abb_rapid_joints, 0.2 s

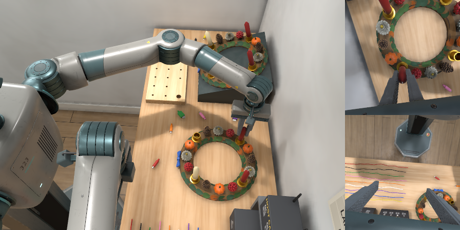R joints 115 30 -72 119 -56 104 -83, 412 -102 378, 0 0 -100, 0 100 0, 128. L joints 91 33 -93 64 -88 88 -60, 759 298 105, 0 0 -100, -100 2 0, 19. Torso joints 733. Base. Camera 578 -341 1091, -9 57 -82, 99 14 -1
T_ROB_R: MoveAbsJ [114.8,29.8,-72.4,118.9,-55.8,103.9,-83.3], vmax, fine, tool0;
T_ROB_R: g_MoveTo 128.0;
T_ROB_L: MoveAbsJ [91.3,32.7,-93.0,63.9,-88.2,88.1,-60.1], vmax, fine, tool0;
T_ROB_L: g_MoveTo 19.2;
Set_torso [733.2];
Set_base [0.0,0.0,0.0];

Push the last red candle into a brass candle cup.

T_ROB_L: MoveAbsJ [90.6,32.7,-93.0,63.7,-88.4,87.5,-60.2], vmax, fine, tool0;
T_ROB_L: g_MoveTo 0.1;
Set_base [-0.2,0.2,0.0];
